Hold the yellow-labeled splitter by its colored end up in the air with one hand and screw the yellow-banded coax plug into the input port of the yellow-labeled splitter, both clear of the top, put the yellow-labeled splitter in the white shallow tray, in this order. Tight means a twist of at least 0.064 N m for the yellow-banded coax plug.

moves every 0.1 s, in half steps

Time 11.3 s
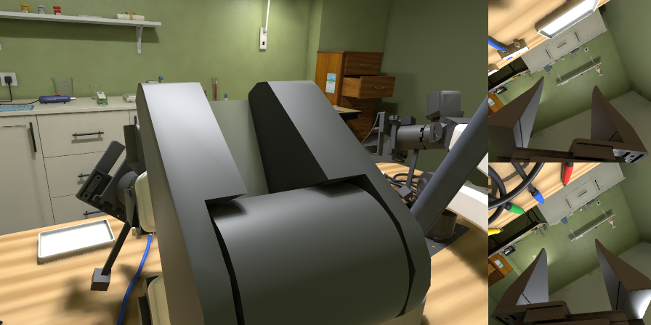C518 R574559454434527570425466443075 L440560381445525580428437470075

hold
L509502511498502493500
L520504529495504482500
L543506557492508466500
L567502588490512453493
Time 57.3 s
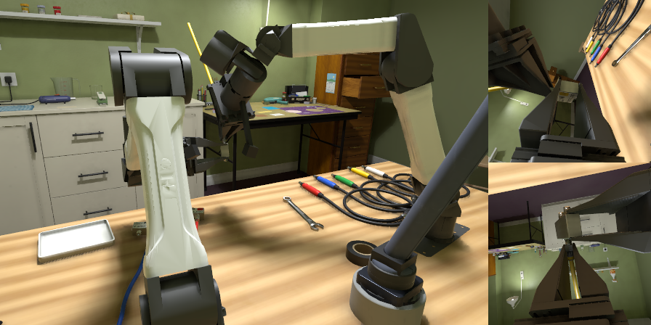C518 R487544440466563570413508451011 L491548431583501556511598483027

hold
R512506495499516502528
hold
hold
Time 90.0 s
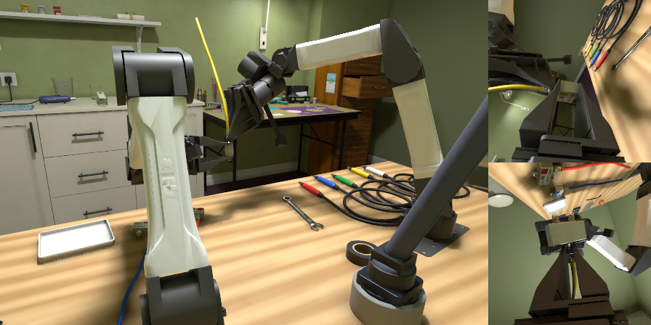C518 R489545436433543440559482421011 L492547430585500553510598484027

R502490488499516497500
R501488490503538497500
R500486492506568494500
R499484496508594488500
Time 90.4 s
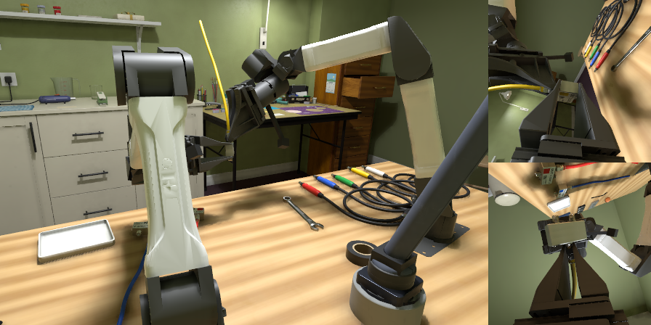C518 R490545436427544448551484415011 L493548430585500552509598484027

R494482500507612485500
R490482505505624485500
R489490509503628482500
R488496511503630482500
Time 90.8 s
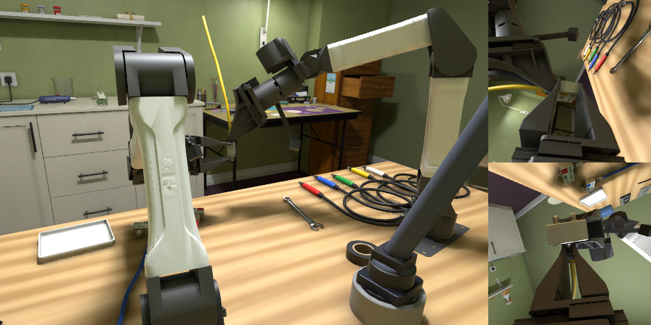C518 R490545436417555491502488401011 L493547429586500551509598484027

R493498510505632485500
R501496511507632485500
R505496510509634486500
R506494508510630488500
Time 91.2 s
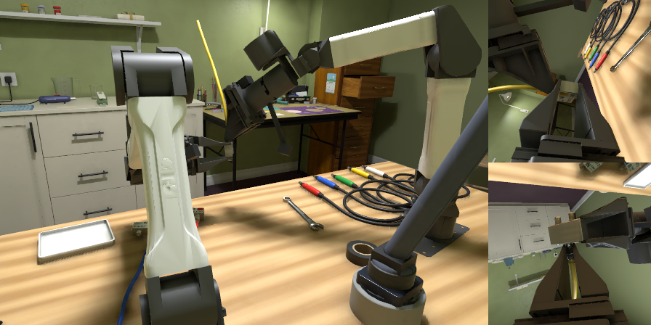C518 R489545437431561539448496415011 L492547429586500552509598484027

R508494507511620491500
R513494504512604495500
R516496501508576500500
hold
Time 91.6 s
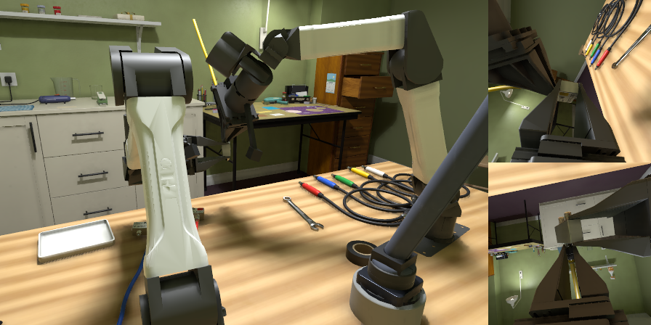C518 R489545439463561570414506450011 L491547430585500553510598484027

hold
R513498493501516503528
R506498494499508502500
hold
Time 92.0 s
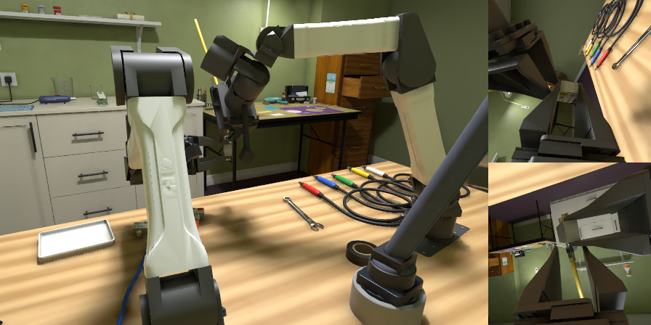C518 R490544438469560574409504459039 L492547430584500554510598484027

hold
R501500498500500500500
R498488499499484504500
R496478501495464509500
R494474498491438514500
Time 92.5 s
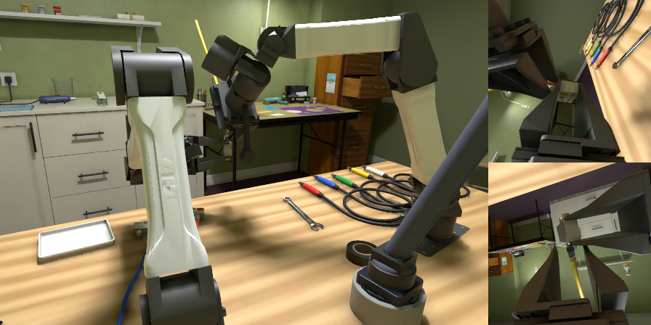C518 R491544439467560573410503457039 L492547431584500554510598484027

R492474493490414518500
R484472491491398522500
R469472486492388527500
R460472481493382529500
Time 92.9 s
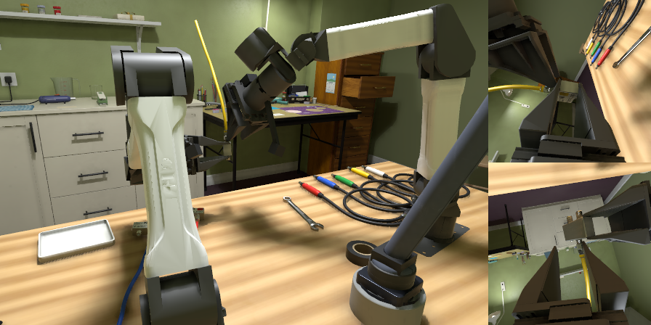C518 R495544440444563554429496430039 L492547431584500555510598484027

R458474474495378530500
R462486469494376527500
R468498467492374525500
R476494463490374524500
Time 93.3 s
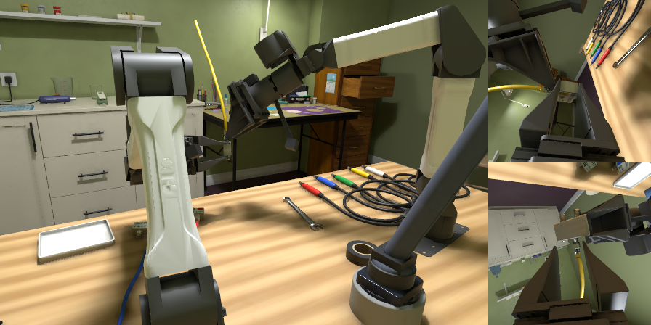C518 R491544441421559517469487406039 L492547431584500555510598484027

R483490461488374524500
R487496460488376524500
R494494460486378523500
R505494458486388523500
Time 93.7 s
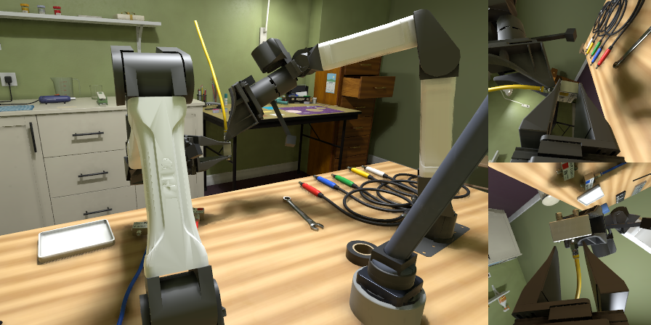C518 R488544440418551474520482404039 L492547431584500555510598484027

R511500457487402521500
R519506460487428515500
hold
hold
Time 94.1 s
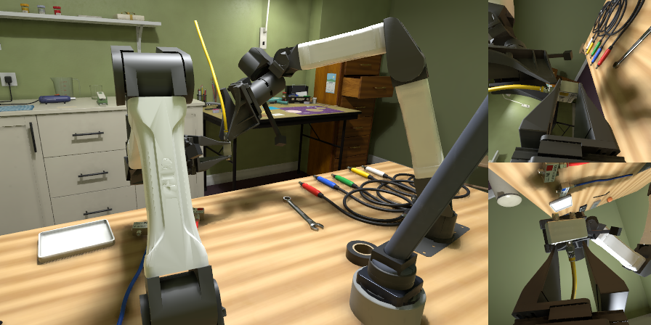C518 R488544437430544444555482418039 L492547431584500555510598484027

hold
R505496491495490503470
hold
hold
